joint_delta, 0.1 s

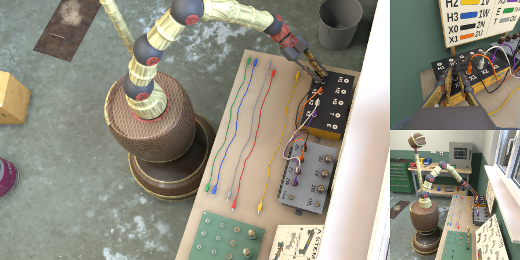R joints -24 26 14 98 -89 50 131, 753 88 117, 68 -54 -50, -62 -78 0, 19. Torso joints 39. Camera 609 -799 1788, -19 35 -92, 98 9 -17

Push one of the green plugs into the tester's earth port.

R491494490500539506471500
